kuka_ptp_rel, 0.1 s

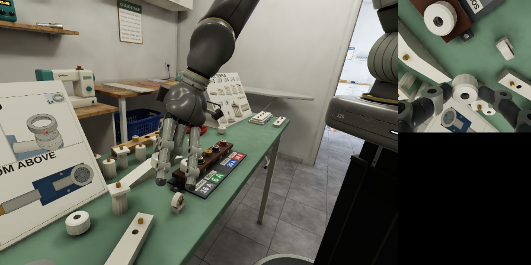R joints 19 27 5 124 -7 9 -105, 581 -121 117, 36 -6 -93, -5 100 -8, 34, tips 0 -29 176, 30 126 156, 0 28 177, -30 126 156. Torso joints 839. Base. Camera 637 325 340, -29 -89 -34, -96 28 7

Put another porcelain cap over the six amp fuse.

PTP_REL {A1 3.15, A2 -2.00, A3 1.95, A4 1.95, A5 -1.91, A6 -0.21, A7 -3.37}
GRIP(19.4)
